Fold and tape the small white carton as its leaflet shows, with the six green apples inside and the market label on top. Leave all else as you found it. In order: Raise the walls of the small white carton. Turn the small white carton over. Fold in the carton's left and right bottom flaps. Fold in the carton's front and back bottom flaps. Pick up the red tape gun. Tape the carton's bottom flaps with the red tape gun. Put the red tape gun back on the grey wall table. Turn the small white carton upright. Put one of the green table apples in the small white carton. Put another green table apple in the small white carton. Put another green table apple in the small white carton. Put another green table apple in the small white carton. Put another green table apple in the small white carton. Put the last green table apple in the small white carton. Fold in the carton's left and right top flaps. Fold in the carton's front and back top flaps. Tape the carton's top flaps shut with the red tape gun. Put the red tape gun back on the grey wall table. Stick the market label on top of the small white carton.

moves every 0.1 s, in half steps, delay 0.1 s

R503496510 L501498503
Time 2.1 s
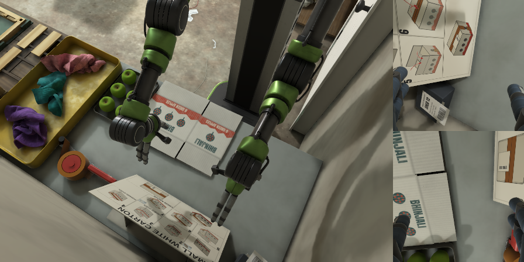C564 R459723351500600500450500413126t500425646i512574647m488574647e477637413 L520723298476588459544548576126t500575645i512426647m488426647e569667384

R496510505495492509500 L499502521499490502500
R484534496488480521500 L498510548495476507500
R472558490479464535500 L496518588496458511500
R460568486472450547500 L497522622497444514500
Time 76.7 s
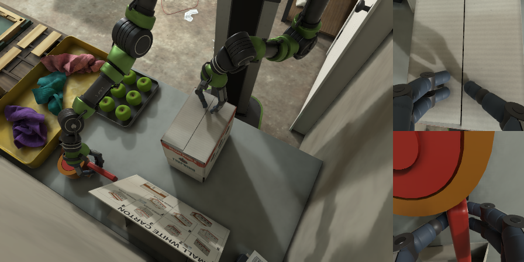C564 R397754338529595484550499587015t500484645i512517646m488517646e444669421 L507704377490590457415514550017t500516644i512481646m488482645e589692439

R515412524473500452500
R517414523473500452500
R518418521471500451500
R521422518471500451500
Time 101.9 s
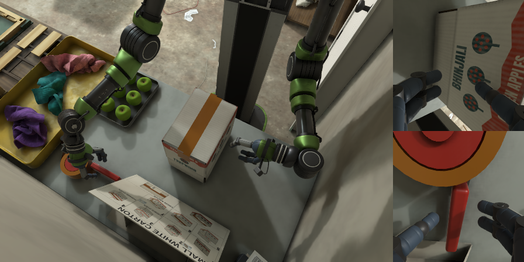C564 R401751338520598494527500596050t500465646i512533647m488533646e450674420 L532724344436571530436430530043t500531645i512470647m488470647e589691408

R552460540511524457500
R571478555518534443500
R581484565521538435500
R586488569526540433500
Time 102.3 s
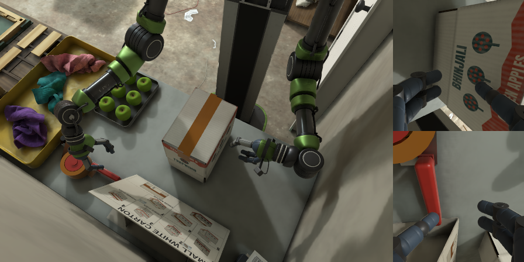C564 R411744345544590496539484591050t500465646i512533647m488533646e452677424 L532724344436571530436430530043t500531645i512470647m488470647e589691408

R585490571526540433500
R586492569530540434500
R584492568531540432500
R583492566534540434500
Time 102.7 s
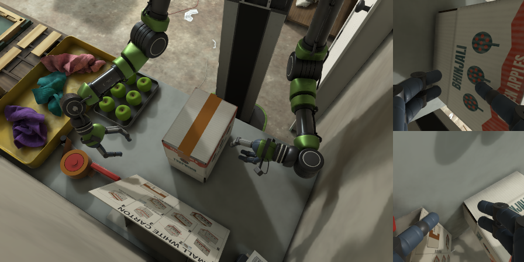C564 R427742357575565494547452574050t500465646i512533647m488533646e455681431 L532724344436571530436430530043t500531645i512470647m488470647e589691408

R581492565534538434500
R581492565536538436500
R579492564536538436500
R578492562538538437500
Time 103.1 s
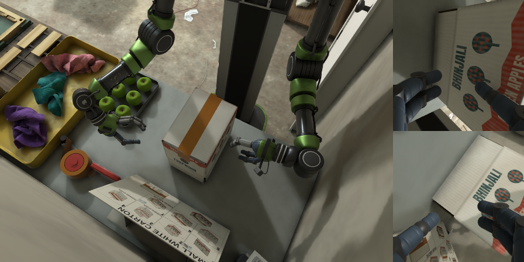C564 R442740368593533483537422550050t500465646i512533647m488533646e460685439 L532724344436571530436430530043t500531645i512470647m488470647e589691408

R574492561538538437500
R573494558540536436500
R570496555539536438500
R560496547536530447500
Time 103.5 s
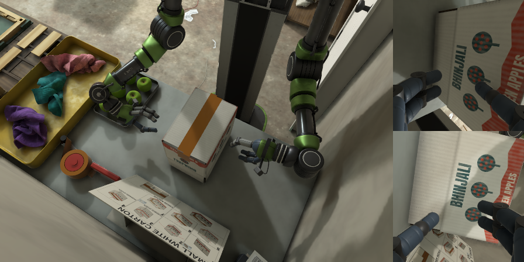C564 R455738378593502464510403523050t500465646i512533647m488533646e469689448 L533724344436571530436430530043t500531645i512470647m488470647e589691408

R548496538528524457500
R530496523518514473500
hold
hold
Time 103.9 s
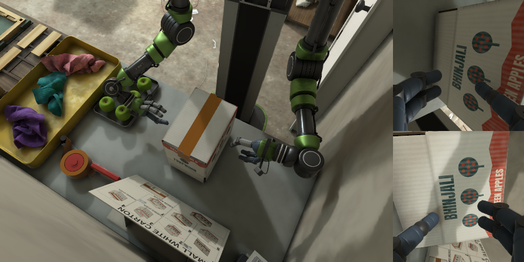C564 R463737384586487451489401507050t500465646i512533647m488533646e478691455 L533724344436571530436430530043t500531645i512470647m488470647e589691408

hold
hold
hold
Lt500497501i500501501m500501501
Lt500479503i500507503m500507503
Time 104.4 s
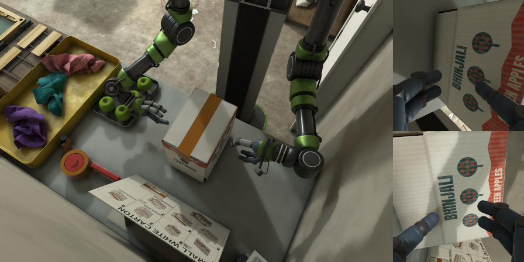C564 R463737384586486451488401506050t500465646i512533647m488533646e478691456 L532724344436571530436430530043t500531645i512470647m488470647e589691408

Lt500458500i500514508m500514508
Lt500442489i500518508m500518508
Lt500449481i500516504m500516504
hold
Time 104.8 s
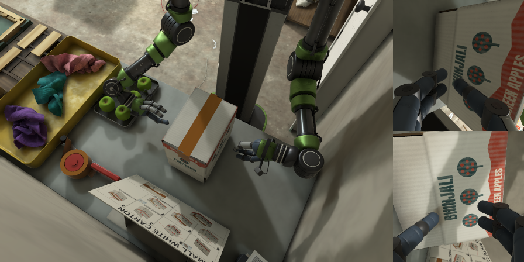C564 R463737384586486451488401506050t500465646i512533647m488533646e478691456 L533724344436571530436430530008t500502649i512477653m488477653e589691408

Lt500481487m500511499
Lt500483489i500511499m500511499
Lt500484488
Rt500504501i500499501m500499501 Lt500484488i500511499m500511499
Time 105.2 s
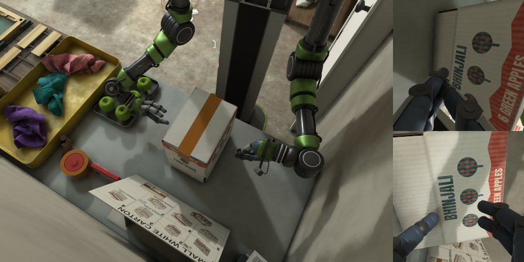C564 R463737384586486451488401506050t500465646i512533647m488533646e478691456 L533724344436571530436430530000t500480644i512478657m488477658e589691408

Rt500519503i500495504m500493503 Lt500485489i500511499m500512499
Rt500541501i500490508m500485508 Lt500484487i500512498m500510499
Rt500557491i500481507m500479508 Li500511499m500512499
Rt500554483i500480503m500482505 Lt500483486
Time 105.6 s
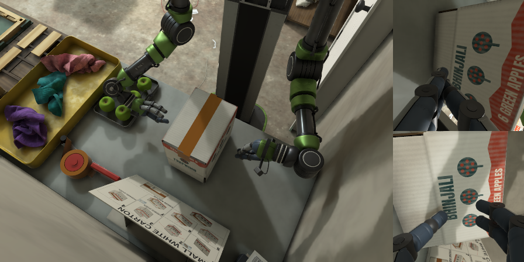C564 R463737384586486451488401506028t500484649i512530652m488528651e478691456 L533724344436571530436430530000t500481644i512478658m488477658e589691408

Ri500487501 Lt500482485i500508499
Lt500484487i500510499m500509499
Rt500515490i500491499m500490499 Lt500482485
Ri500492500m500490499 Lt500480483i500510499m500509499
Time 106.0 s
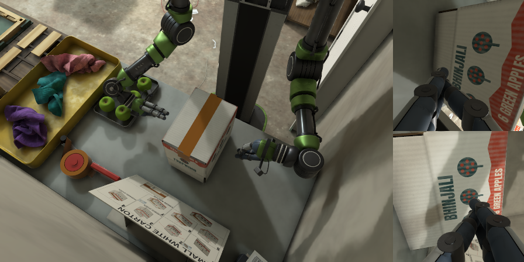C564 R463737384586486451488401506000t500522643i512524657m488524658e478691456 L533724344436571530436430530000t500481643i512477658m488477658e589691408

R510498497t500513490m500490499 L493498508500502500500t500481484i500511499m500511499
R526498488m500490499 L476500515500506500500t500483485i500510499
R543498480t500513489i500489499 L458500523500508500500t500484486m500510499
R554500473t500515488i500487499m500491499 L447500530500512500500t500484485
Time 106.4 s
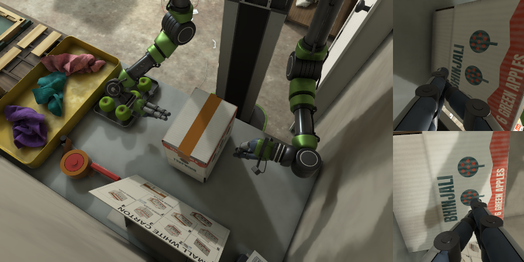C564 R465737382586486451488401506000t500520644i512525658m488524658e479691456 L530724345437571531436430531000t500481643i512478658m488478658e589691408

R552500474t500516487m500493499 L447500530499510502500
R542498479t500516487 L457500525499508502500
R531498486t500519484i500489499m500492499 L467500520t500483485i500508499m500508499
R526498488t500517485i500490499m500490499 L475498516t500483484
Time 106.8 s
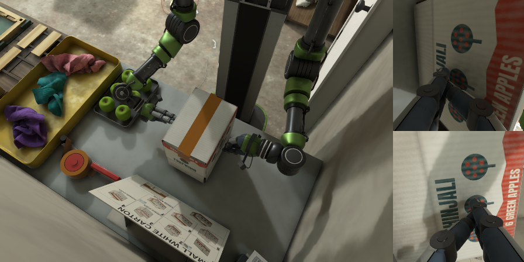C564 R474737378586486451488401506000t500521643i512523658m488524658e483692458 L521724350439571535438429535000t500482642i512479658m488479658e587691408

R518496492497502501500i500489499 L483494513i500507499m500507499
R510490495495500502500i500488499m500491499 L493488508497500503500
R506482496488500504500m500492499 L499482508491500507500i500508499
R504474495481500506500t500517485m500493499 L500474511483502511500t500483484i500510499
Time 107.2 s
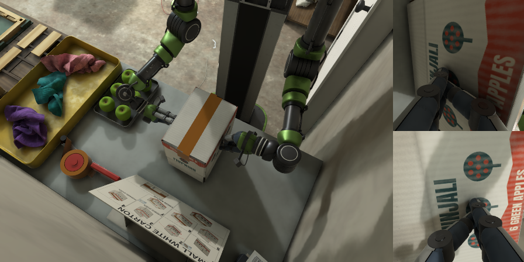C564 R476736376586486451488401508000t500520642i512524658m488523658e484692459 L519723351438571534439430536000t500482641i512478658m488478658e587691409

R505466493471500509500t500517484m500492499 L502466513475502516500i500512498
R505458493464500512500t500516484m500491499 L505460517467502520500t500484484i500513498
R503456491456500516500i500490499 L506460519461500524500i500515497
R503458491453498519500m500492499 L505464521458502527500t500485486i500513498
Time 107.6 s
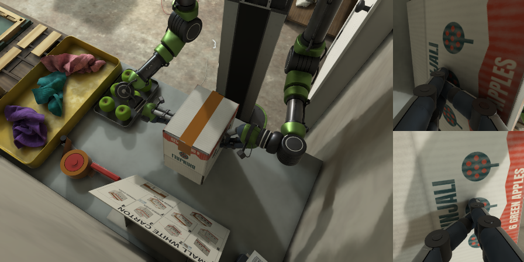C564 R476730375587482454494404526000t500519641i512522658m488523658e485692460 L520717353432570523445431548000t500482640i512478658m488478658e588691414

R502462490451498518500t500517484m500493499 L506470519456502529500i500514498m500507499
R502466488449496518500i500491499 L506478519456502529500i500515497
R502472488449496518500t500516484 L504486518454502528500t500485487i500518497m500508499
R502480488450496520500m500492499 L504496518454502528500i500520497
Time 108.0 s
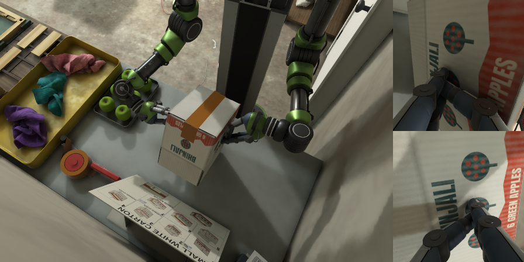C564 R476724373590479463502416554000t500519641i512522658m488522657e485692460 L521712355421562504456439566000t500482640i512478658m488478658e591692424

R502486490450496520500i500489499 L505504517454502528500t500486488i500521497m500507499
R503492491450496520500i500488498 L505512517456502529500i500525495
R503498491450494520500i500487498 L505520517456502527500t500485488i500528493
R505504491452494521500t500515486i500486497m500493499 L503530516454504526500t500485488i500528491
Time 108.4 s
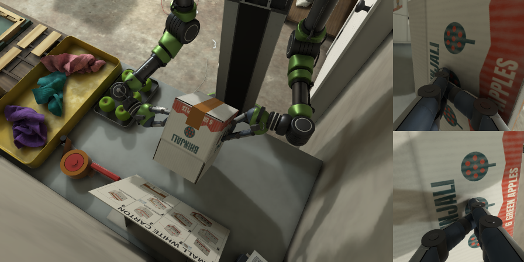C564 R475722372594480473509437577000t500520640i512522658m488522657e483692457 L522712356412547489465453581000t500483640i512480657m488479657e592691432

R505510491452494521500 L503538516454504526500t500485488
R505516491451494523500i500486498 L502546513454504528500i500526491
R507522492451492523500t500514487i500485498 L502552513456504527500
R507528492453492524500t500514488i500483497 L500560513454502526500t500485489i500526491
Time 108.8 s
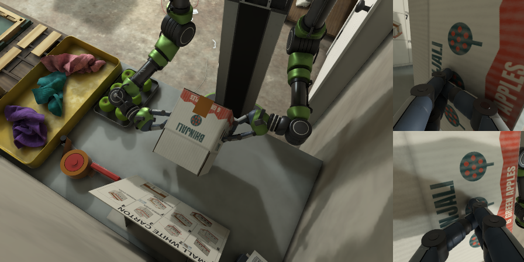C564 R475724371598486483511464593000t500520639i512523658m488523657e479691453 L523719358406527479472473592000t500483640i512484656m488480657e593691437

R508530495453492524500i500479495m500491499 L498564510454502526500i500528490m500505499
R508532495453492525500t500514488i500477494m500489499 L498564510454504526500t500485490i500526493m500505498
R510516497453492525500i500475492m500491499 L498550510454506526500m500505498
R511492498454492526500t500514489i500475492m500492499 L497526508455508524500i500528492m500506498
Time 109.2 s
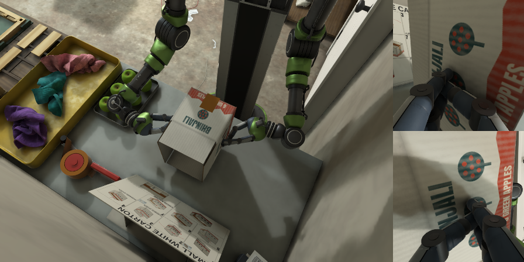C564 R475729370600496491508489599000t500520639i512520657m488523658e474690448 L523728358404507475474492596000t500482641i512484656m488480657e592691434

R513470500454492526500t500514489i500474491 L498506506453510524500i500530491m500506498
R515460501454492526500t500514489i500475493m500492499 L496496505453510524500i500531491m500506498
R514460503454492526500t500513489i500475493 L495494502453512524500i500532490
R514464503454492528500i500475493 L493498502454512522500i500531491
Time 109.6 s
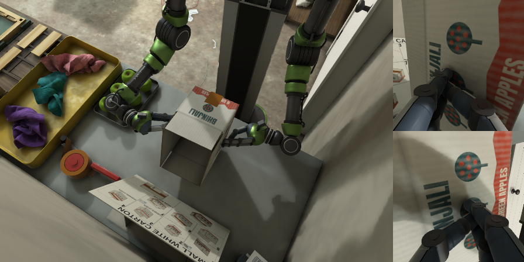C564 R475726371599513497500521598000t500519640i512516656m488523658e474690448 L524730358404482480477518596000t500482641i512483657m488479657e591692427

R516470504456492529500i500473493 L492502499452512521500t500486488i500532490
R518476504456494529500t500513490i500470491 L492506497452510521500i500533490
R517484506456494527500i500471492m500492498 L492512497450510520500i500534489
R518490509456492529500i500470491m500492498 L492516497451512518500t500485488i500534489
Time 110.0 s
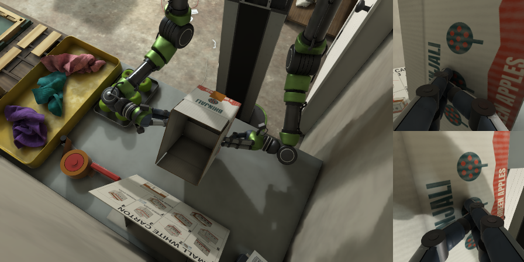C564 R476722371595530497490542590000t500519640i512517657m488523658e477691451 L524729358406466491477538590000t500482641i512483657m488479657e590692417

R518496509458492529500t500514489i500471492m500493498 L493520495448514513500t500485487i500535489
R519504511458492529500i500470491m500493498 L493524491444520508500i500535488
R519510511458494529500t500514488i500467490m500493497 L494528487440522502500
R521518512457494531500i500466489 L495532485437522497500t500485486i500534489
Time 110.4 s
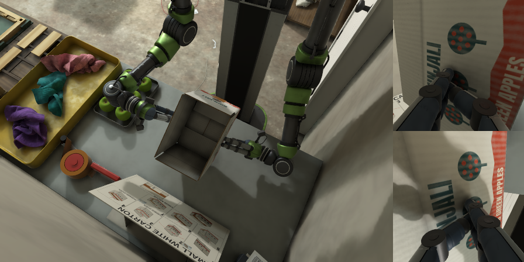C564 R478722373587549491473561574000t500518641i512517657m488522658e481691454 L524733356411456513478565573000t500483641i512485657m488480657e587689402

R521524512459496532500t500514488i500465488 L494536487436520494500i500532489
R522532514459496532500i500464487m500493498 L496540488434518493500t500484486i500518495
R521538514459496532500t500513489i500463486m500495499 L494542487434516493500i500505499
R522544514459496532500t500513490i500463485 L493544489437512492500
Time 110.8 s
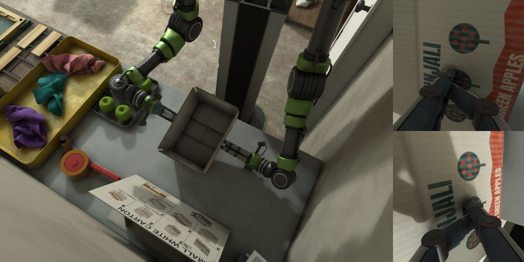C564 R479726374577561481459569559000t500519640i512517657m488520656e486692460 L524739354414464536485585550000t500484641i512486657m488481657e585685388

R519544513464496530500i500464485m500496500 L493544491443508492500t500484486
R517542511468498525500t500513491i500465485 L494542494450504492500i500509498
R516536508476498519500t500513491i500462483 L493534495462502493500i500510498
R515528505483498511500i500463484m500491498 L492526499472500494500t500485487i500511498
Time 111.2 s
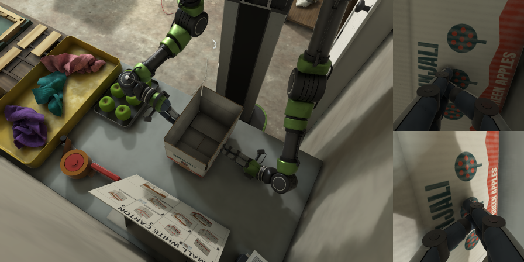C564 R481734376563570467443571542000t500520640i512514655m488521656e491692466 L525748351416483551489598515000t500484640i512484657m488481657e584683384

R509520505490498505500t500513490i500462484m500494499 L496518501t500485488i500512497
R499512508m500491499 L503512499491498497500i500516497
R491506512t500513489i500463486m500495500 L511508493t500485489i500517496
R485502514i500474491m500492499 L518504492i500507499m500504499
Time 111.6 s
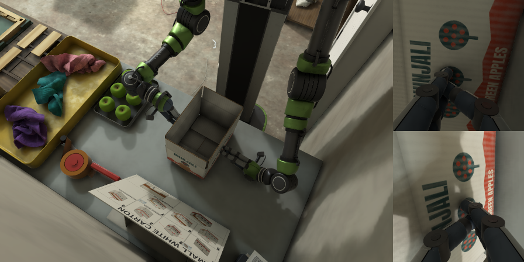C564 R481737377560571463440571538000t500520640i512510654m488521657e493691468 L525751350416488553490599506000t500484640i512484657m488481657e584684385

R485500514t500514489i500499501m500493499 L518500492t500485489i500501500m500504498
Rt500514490i500504501m500494500 L512498496i500501500
Ri500502500 Li500501500
Rt500513491i500501499m500493500 Lt500487490m500499499
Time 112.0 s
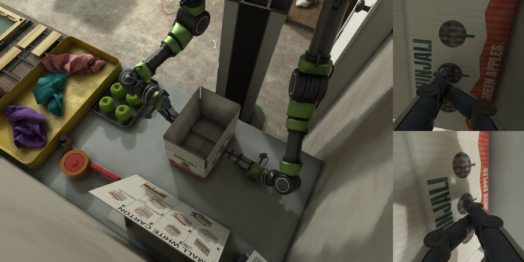C564 R479737379561570463440571537000t500521640i512516656m488523658e493691467 L527751349415490552491599505000t500481640i512480658m488481656e585683384

Ri500498499m500495500 Lt500488491m500501500
Rt500512492i500495498m500495500
Rt500512491i500498500m500496500
Ri500499499m500494499 Lt500489492m500504500
Rt500511492i500498499m500494499 L499498502m500503500
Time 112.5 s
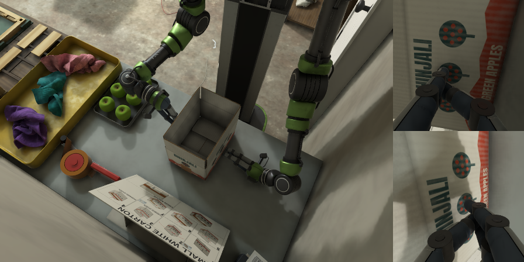C564 R479737379561570463440571537000t500523640i512517656m488527658e493691467 L527751349415490552491599505000t500480639i512478658m488479657e585683384

Lt500489492
Rm500492498 Lt500489492m500502500
Ri500497499m500491498 Lt500489493
Rm500491498 Lm500503500
Rt500509493m500490498 Li500505499
R499498504t500509494i500497499m500489498 L500498500503498499500t500490493i500505499
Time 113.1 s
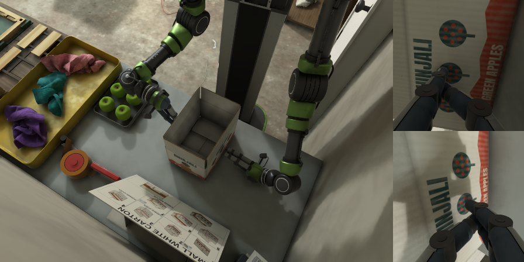C564 R479737379561570463440571537000t500525639i512517655m488524656e493691467 L527751349415490552491599505000t500479640i512477658m488477657e585683384

R488488509499502502500i500497498m500492499 L502486490515488493500i500506498
R475474516499504502500t500509493i500497499 L501472479528476487500t500490493i500506498
R458454527500508500500i500497500m500492500 L505458470543462480500i500506498m500503500
R447442534500510500500 L506450466553454477500i500505497
